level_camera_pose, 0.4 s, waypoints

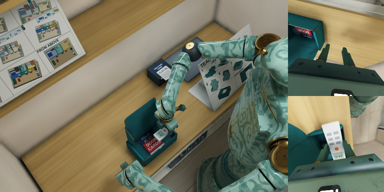R 49 1238 647, 2 100 1, 65 -1 -76, 44. L -133 1241 452, -19 87 45, -80 13 -58, 40. Base. Camera 1365, -4 83 56, 100 5 0
R512810412502600501565499424044 L467810363481587545420513442040 B500500500

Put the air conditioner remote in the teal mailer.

R496813405501600500565499424041
